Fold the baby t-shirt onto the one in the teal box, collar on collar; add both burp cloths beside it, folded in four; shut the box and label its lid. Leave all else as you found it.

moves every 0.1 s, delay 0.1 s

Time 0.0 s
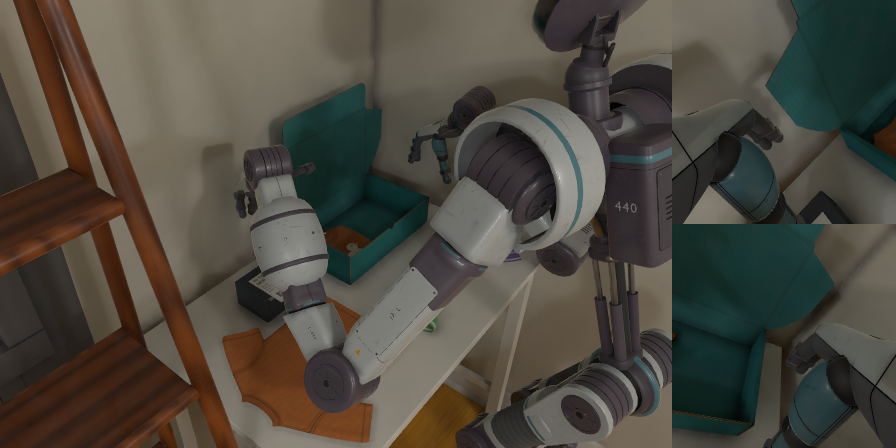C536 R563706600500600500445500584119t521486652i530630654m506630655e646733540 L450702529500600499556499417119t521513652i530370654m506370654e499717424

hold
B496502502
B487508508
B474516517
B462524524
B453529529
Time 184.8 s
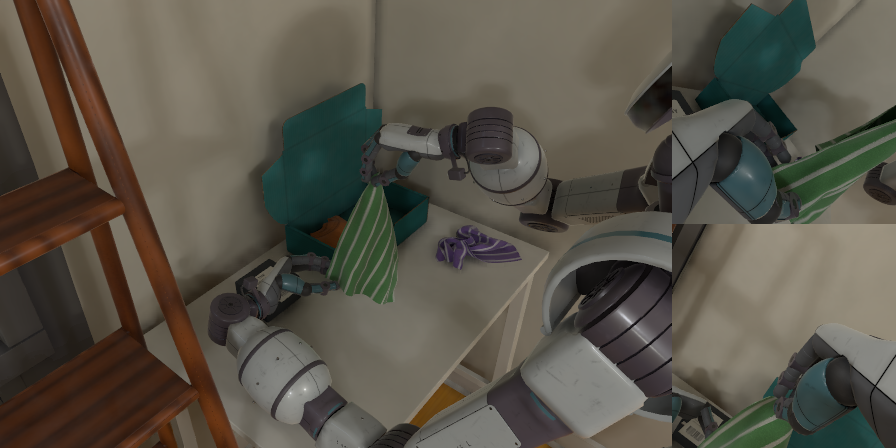C536 R516651496457587525425450544000t522551651i530570654m506569653e623693530 L493712492598518513513500401039t522472653i530413655m506413655e523721379

Lt500501500i499500500m500501500
Lt500498500i500501500m500502499
Lt499504501i500498501m500501500
Lt500499501i500501501
Lt500494499i500504499m500502500
Lt500499500i500501500m500500501
Lt500498500i500502500m500501500
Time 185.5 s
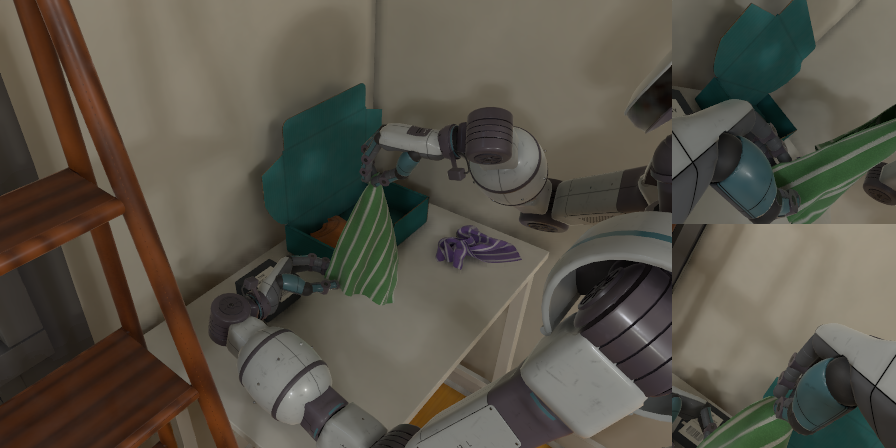C536 R516651496457587525425450544000t522551651i530570654m506569653e623693530 L493712492598517513513500401030t522467653i530417654m506416654e523722379

Lt500493499i500505499m500502499
Lt500499500i500502500m500503500
Lt499500500m500501500
Lt500493498i500505499m500503499
Lt500500501i500500501m500501500
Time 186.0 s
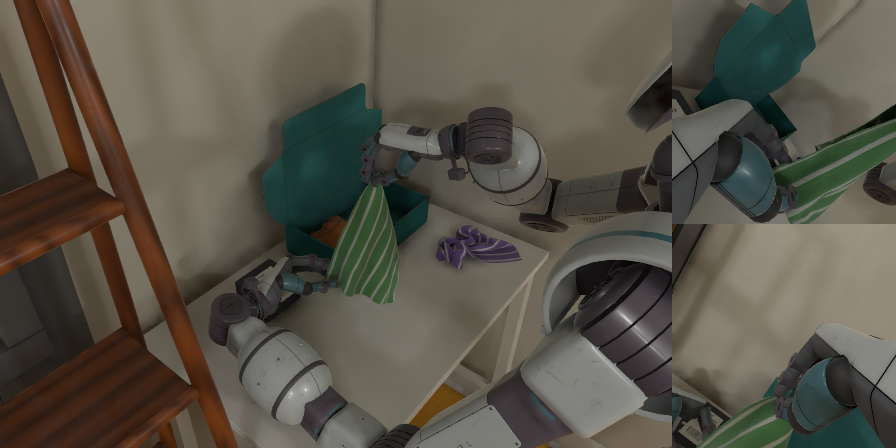C536 R516651496457587525425450544000t522551651i530570654m506569653e623693530 L493712492598517513513500401024t521464652i530420654m506419654e523722379

Lt501496500i500503500m500502500
Lt500505502i500498501m500499501
Lt500500501i500501500m500503501
Lt500498500i500502500m500501500
Lt501488497i500509498m500504499
Lt500498500i500502500m500503500
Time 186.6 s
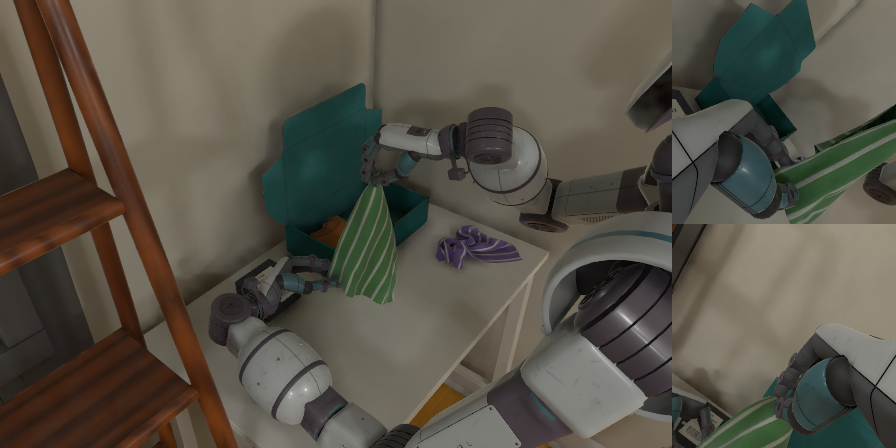C536 R516651496457587525425450544000t522551651i530570654m506569653e623693530 L493712492598517513513500401017t522460653i530424654m506422654e523722379

Lt499499501i500501501m500504501
Lt499502500i500499500m500499500
Lt501491498i500507498m500503499
Lt500498500i500502500m500504500
Lt500499501i500501501
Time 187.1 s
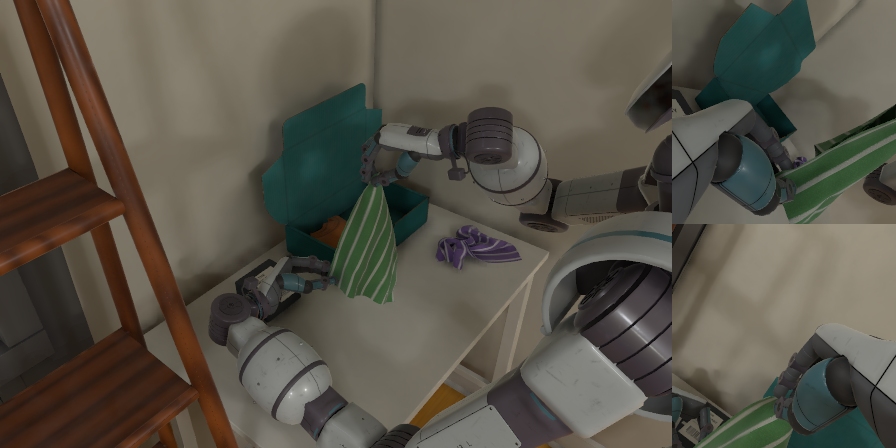C536 R516651496457587525425450544000t522551651i530570654m506569653e623693530 L493712492598517513513500401005t522453652i530430653m506426654e523722379

Lt499503501i500498501m500499500
Lt500491498i500506498m500503499
Lt499500500i500501500m500502500
Lt500498501i500503501m500504501
Lt500498501m500504501
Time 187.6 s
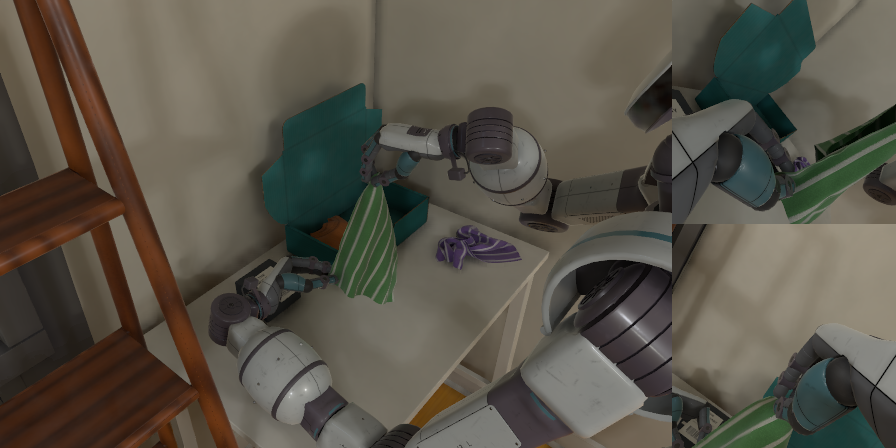C536 R516651496457587525425450544000t522551651i530570654m506569653e623693530 L493712492598517513513500401001t521452652i530431654m506430654e523722379

Li500505500m500505500
Lt500495500i500507499m500506499
Lt500494499m500506499
Lm500502499
Lt501483495i499512496m501505498
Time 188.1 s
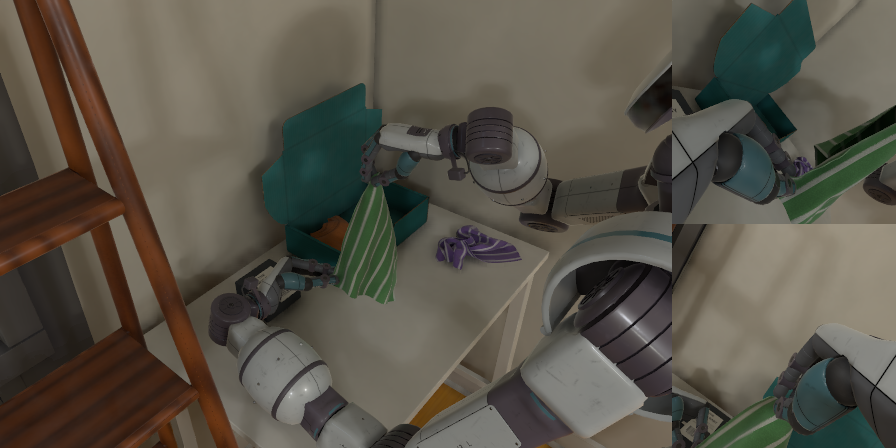C536 R516651496457587525425450544000t522551651i530570654m506569653e623693530 L493712492598517513513500401000t521452655i530434656m506436655e523722379

Lt502474490i499518493m501507496
Lt503471489i499520492m501508496
Lm500508496
hold
hold
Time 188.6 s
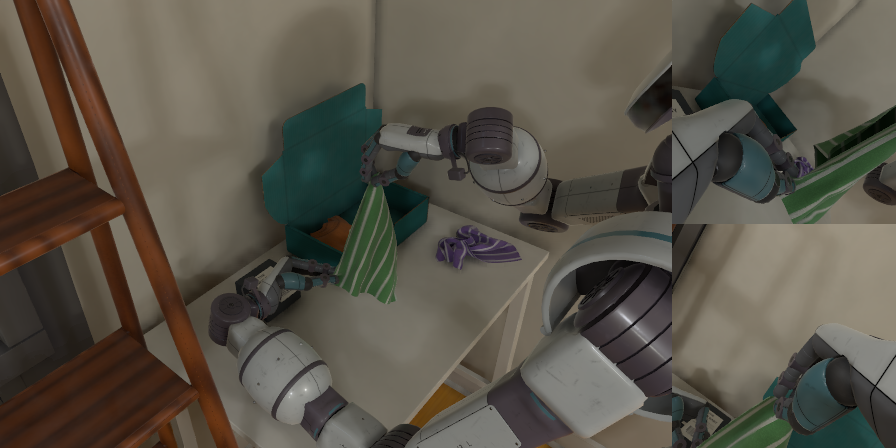C536 R516651496457587525425450544000t522551651i530570654m506569653e623693530 L493712492598517513513500401000t521450654i533437655m505437654e523722379

hold
hold
hold
hold
hold
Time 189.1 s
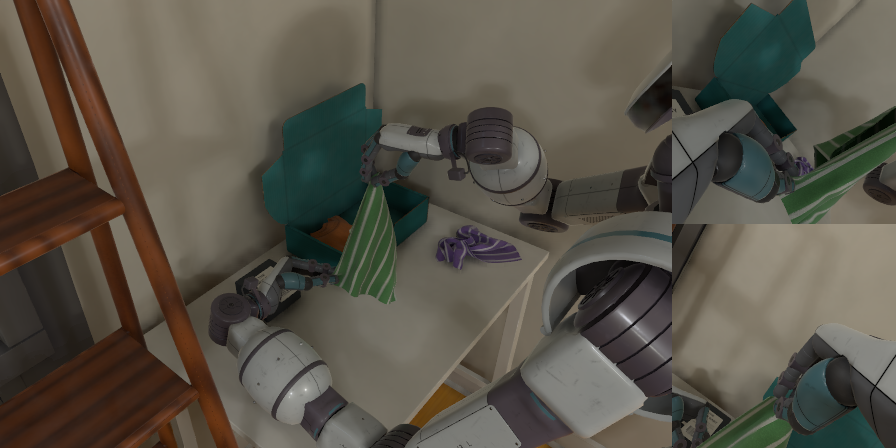C536 R516651496457587525425450544000t522551651i530570654m506569653e623693530 L493712492598517513513500401000t521450654i533437655m505437654e523722379

hold
hold
hold
hold
hold
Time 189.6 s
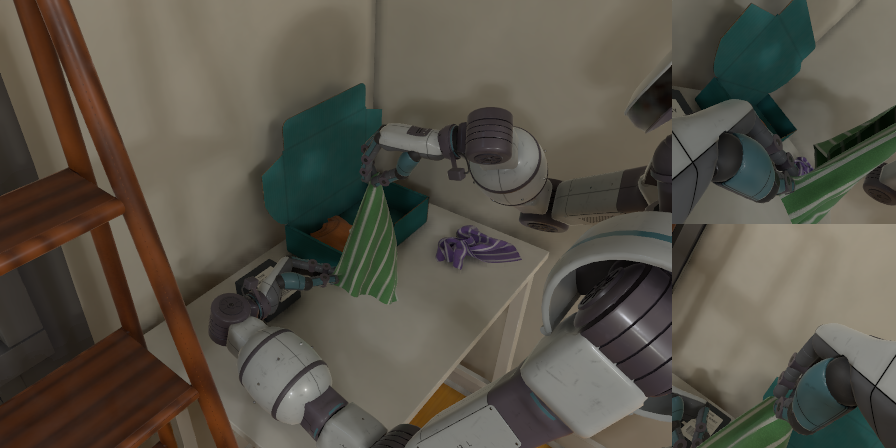C536 R516651496457587525425450544000t522551651i530570654m506569653e623693530 L493712492598517513513500401000t521450654i533437655m505437654e523722379

hold
hold
hold
hold
hold
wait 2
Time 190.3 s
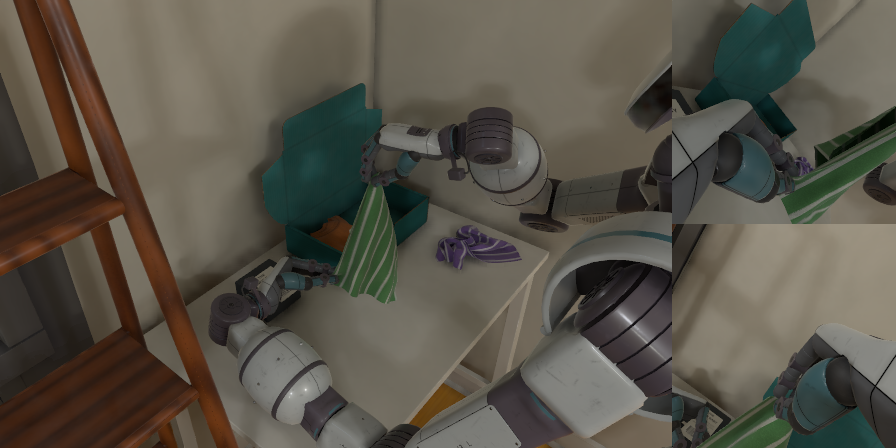C536 R516651496457587525425450544000t522551651i530570654m506569653e623693530 L493712492598517513513500401000t521450654i533437655m505437654e523722379

hold
hold
hold
hold
hold
R500501500 L499498496499499502500
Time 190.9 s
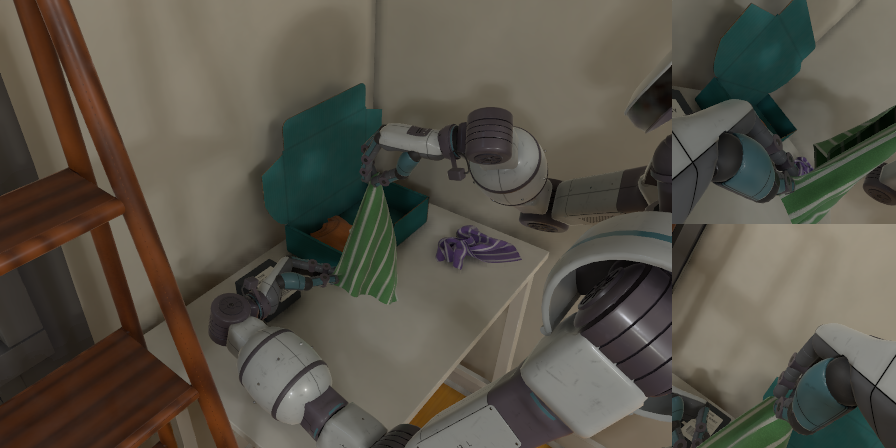C536 R516651496457587525425450544000t522551651i530570654m506569653e623693530 L493712492598517513513500401000t521450654i533437655m505437654e523722379

R500503501499501499500 L497496492498497505500
R501505501498501499500 L495493487498495509500
R501506501498501499500 L495492484497494511500m502508496
R501506501497501499500 L495491482497493511500
R501506502497501498500 L495489482497493511500
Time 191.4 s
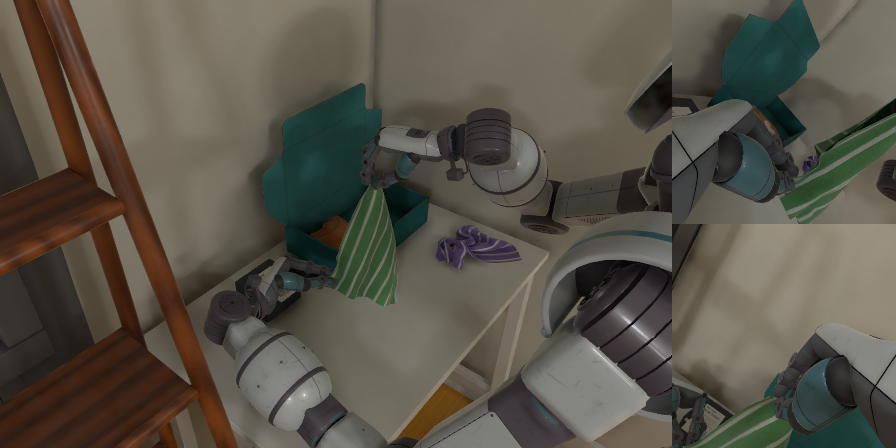C536 R516653496458588523425452546000t522551651i530570654m506569653e624694530 L491710487594529519520499402000t521450654i533437655m505437654e522722372

R501507502497501498500 L495490482496494512500
R501507502498501499500 L495489483496494512500
R501508502498501499500 L496490483497494511500
R501508502497501499500 L497490483497494511500
R501507501497501499500 L497488483497494512500
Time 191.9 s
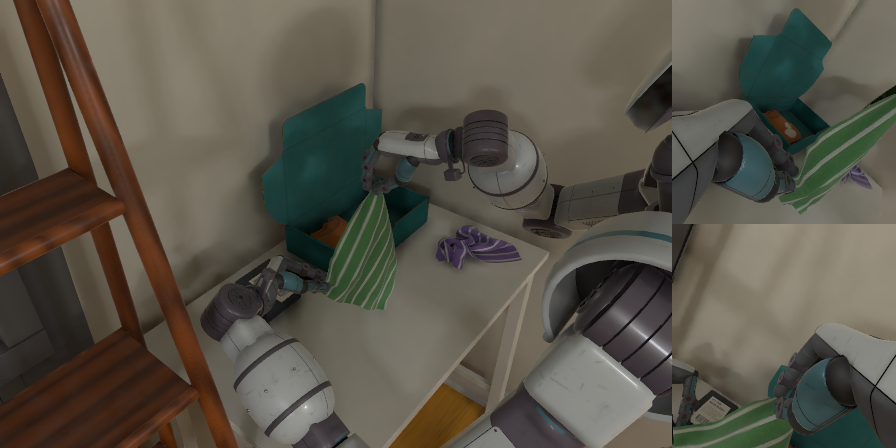C536 R517657497460590519425456549000t522551651i530570654m506569653e625696528 L487706478582550528532499405000t521450654i533437655m506437655e521722358

R501507501498501499500 L496488483497494512500
R500508501498501499500 L496488483497494512500
R500509502497501499500 L497488483497494512500
R501509502497501499500 L497489483497494512500
R501508502498501499500e506502501 L497488484497494512500
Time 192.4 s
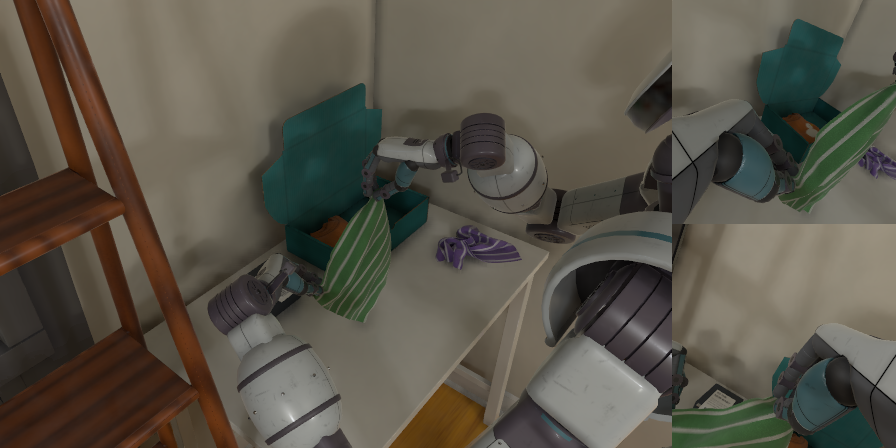C536 R517661498462591515425460553000t522551651i530570654m506569653e627699527 L484701469565568533543503410000t522450654i533437655m506437655e519720346

R501508502498501499500 L498487484497493512500
R501509502497501499500 L498487484497494512500
R501510501497500499500 L498487485497494512500
R500509501498500499500 L498486486497494512500
R500508501498501499500 L499486488497494511500
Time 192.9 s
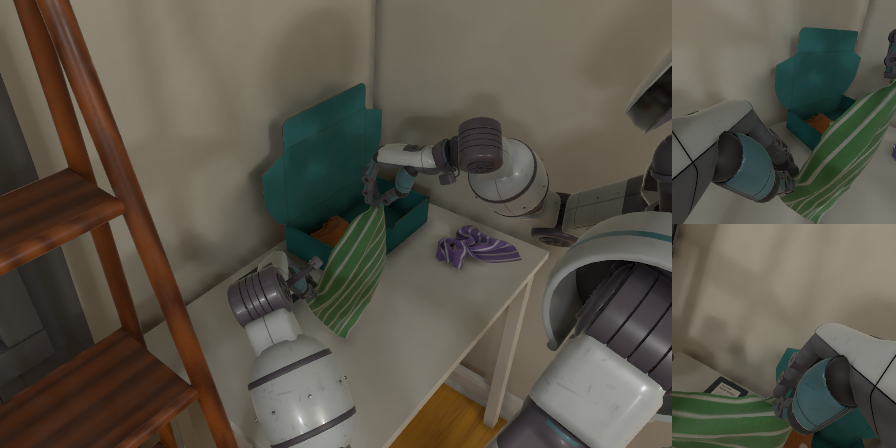C536 R518666498464593511425464556000t522551651i530570654m506569653e631701526 L481694461544582537552510415000t522450654i533437655m506437655e518717336

R500508501497501499500 L499485489497493511500
R500509501496501499500 L499484490496493511500e496495494
R501509502496501499500 L500482491496492511500
R501509502497501499500 L500481492496492511500
R500509501497501499500 L500481492496492511500
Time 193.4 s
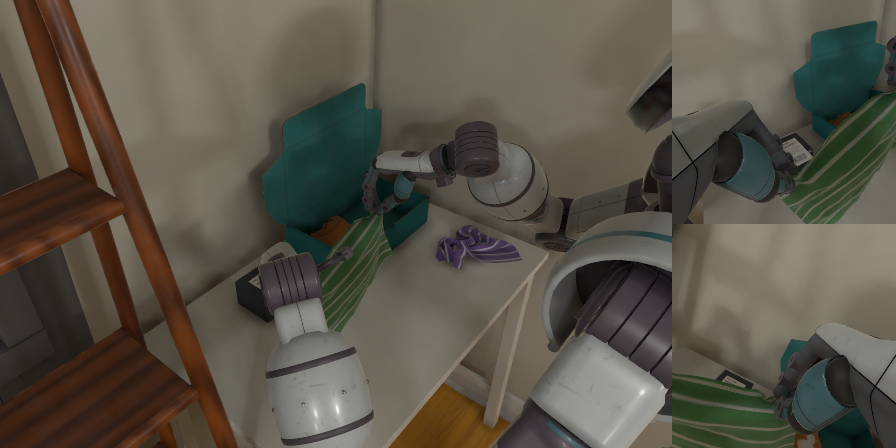C536 R518671499466594506426469559000t522551651i530570654m506569653e633704524 L479685454518591536562518423000t522449654i533437655m506437655e515713330

R500509501496501499500 L500480493496493511500
R500509501496501499500 L500480494496493511500
R500507501497501499500 L500483495496494509500
R500504501 L500488497497495506500
R500502500 L500494499
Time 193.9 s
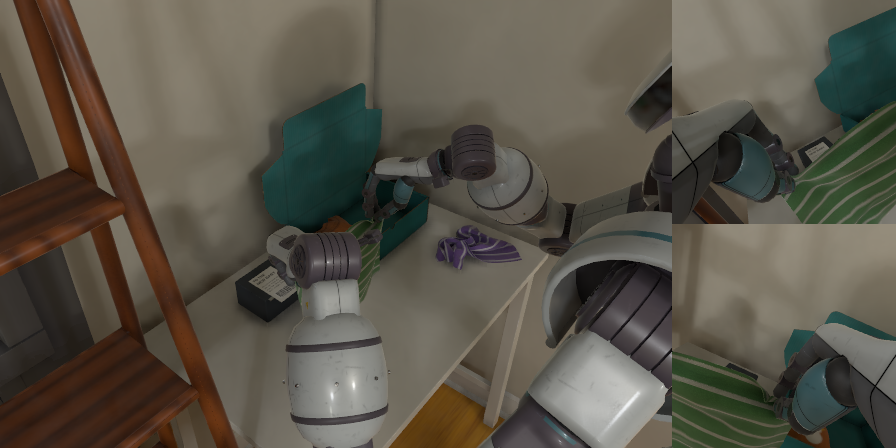C536 R518675499467594501426474562000t522551651i530570654m506569653e635706522 L478676451498595532567525430000t522449654i533437655m506437655e510709330

hold
hold
hold
R500500500
L500500500500500501500
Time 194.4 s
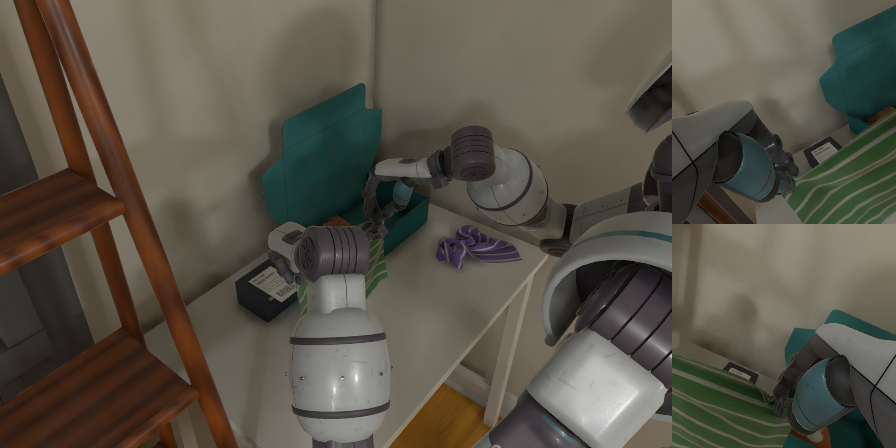C536 R518676499467594501426474562000t522551651i530570654m506569653e635706522 L478675450495595531568526431000t522450654i533437655m506437655e509708331

hold
hold
hold
hold
hold
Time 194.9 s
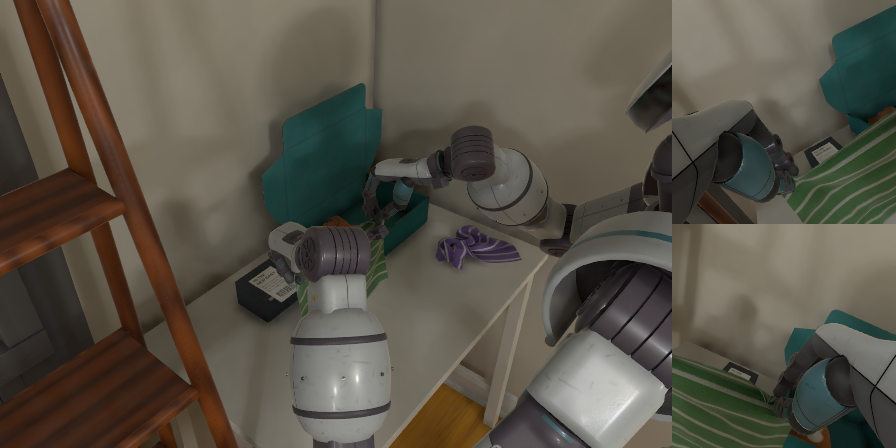C536 R518676499467594501426474562000t522551651i530570654m506569653e635706522 L478675450494595531568526431000t522450654i533437655m506437655e509708331

hold
hold
hold
hold
hold
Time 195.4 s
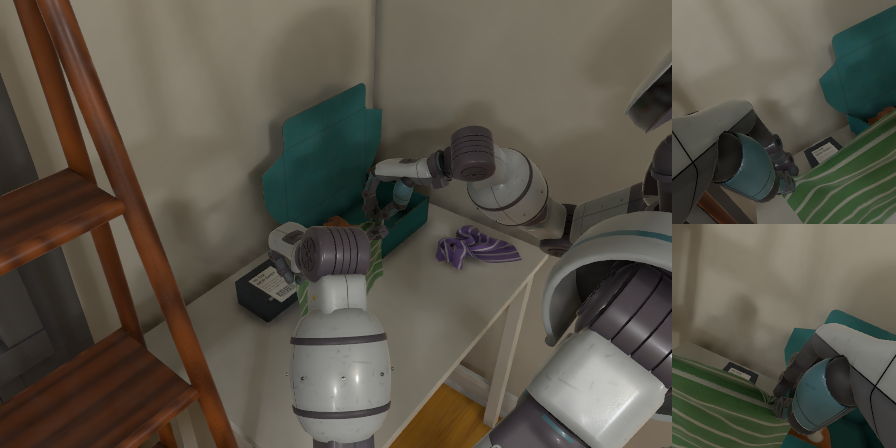C536 R518676499467594501426474562000t522551651i530570654m506569653e635706522 L478675450494595531568526431000t522450654i533437655m506437655e509708331

hold
hold
hold
hold
hold
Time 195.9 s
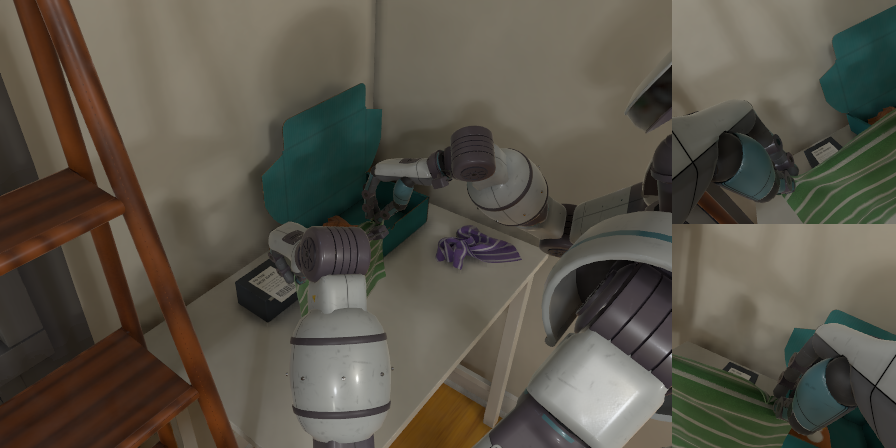C536 R518676499467594501426474562000t522551651i530570654m506569653e635706522 L478675450494595531568526431000t522450654i533437655m506437655e509708331

hold
R497502502 L497501502
R494505504 L494502504499499500500
R491509506500501499500 L491504507
R489511508 L489506508499498501500
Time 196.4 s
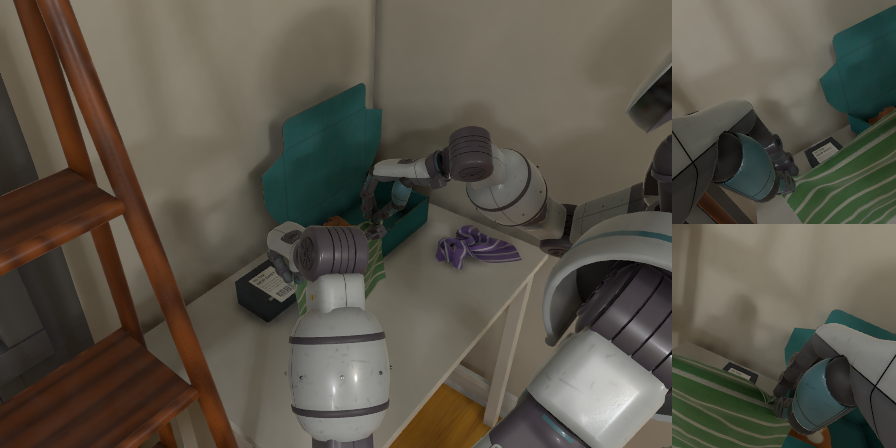C536 R517677500467594501426474562000t522551651i530570654m506569653e635706521 L477675451494595530568526431000t522450654i533437655m506437655e509708332

R488513508501500499500 L488507508
R488513507 L489507508500498501500
R490513507501500500500e502500501 L490508507
R491514507501501500500 L491509507499498501500
R491515506 L491510507499498501500
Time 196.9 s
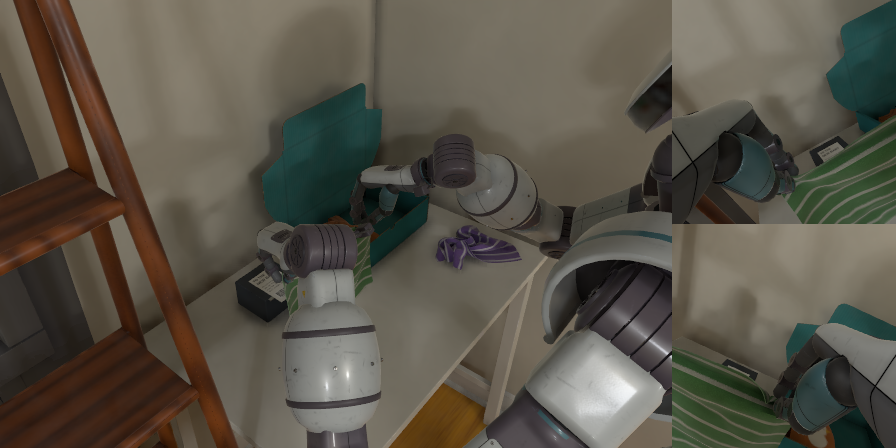C536 R512683504469595502426475562000t522551651i530570654m506569653e635707521 L471679456492595529570526433000t522450654i533437655m506437655e508709335

R491515506 L492510507499498501500
R492516506 L493512506499497502500
R493516506501500500500 L493513506499496502500
R496517504 L496515504499496501500
R498516502 L498514502499497501500
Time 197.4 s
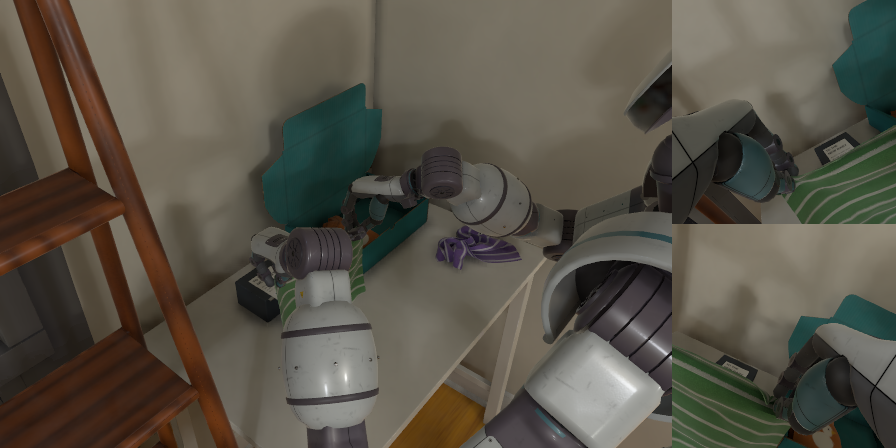C536 R507692508469595503426474563000t522551651i530570654m506569653e637709519 L467685459489596526572526436000t522450654i533437655m506437655e509711338

R502516498 L502515498
R505515495 L506515495
R508515493501500499500e511504497 L510515492
R510514492e511503498 L511514491
R510512493501501499500e510504497 L511514492499500500500
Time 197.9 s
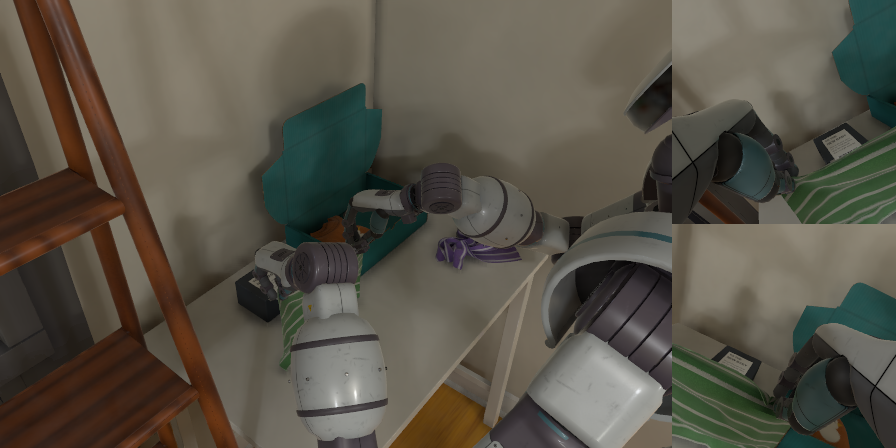C536 R509700506470595504426474562000t522551651i530570654m506569653e642712517 L468693458487596525574526438000t522450654i533437655m506437655e514714334

R509513492500501498500 L510514492
R509512493 L510513492499500499500
R509511493500500498500 L510513491499500498500
R510511492500500498500 L510512492499500498500
R510510492499500498500 L511511492499500499500
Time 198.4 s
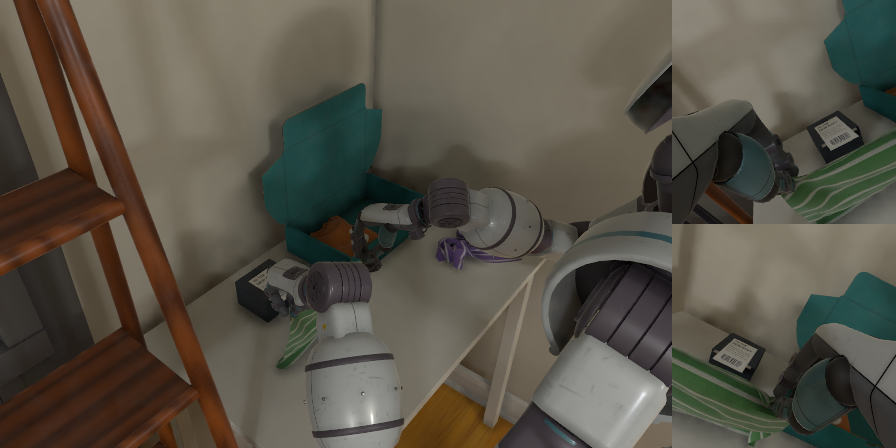C536 R514707502472596505426476563000t522551651i530570654m506569653e647714515 L474700453488596524574524437000t522450654i533437655m506437655e520716327

R510510492499500498500 L511511491498500499500
R510510492500500498500 L512512491
R510511491500500497500 L511512491499500498500
R510511492 L511512491499500498500
R509510492500501498500 L511511491
